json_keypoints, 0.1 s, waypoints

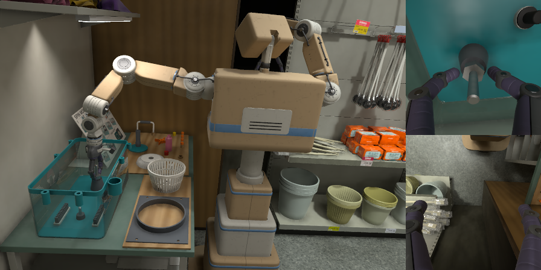R 390 -119 474, 0 0 -100, 0 100 0, 126, tips 0 -74 146, 0 74 147. L -66 677 68, 0 0 -100, -100 9 0, 39, tips 0 28 146, 0 -28 147. Base. Camera -1168 314 711, 93 -6 -37, -4 -100 7
{"right": {"points": [390.0, -118.7, 594.2, 389.7, -192.1, 474.4, 389.7, -46.0, 474.0], "thumb": [0.0, -74.4, 146.1], "index": [0.0, 73.6, 146.7]}, "left": {"points": [-66.5, 676.5, 188.5, -95.6, 679.1, 68.4, -36.5, 674.0, 68.6], "thumb": [0.0, 28.3, 146.0], "index": [0.0, -27.5, 147.0]}, "base": [0.0, 0.0, 0.000]}

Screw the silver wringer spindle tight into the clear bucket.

{"right": {"points": [390.4, -118.8, 594.3, 390.2, -192.1, 474.4, 390.2, -46.0, 474.2]}, "left": {"points": [-65.7, 676.7, 189.0, -88.6, 657.6, 69.0, -42.7, 696.0, 69.1], "thumb": [0.0, 28.7, 146.0], "index": [0.0, -28.5, 147.0]}, "base": [-0.6, 0.0, 0.000]}
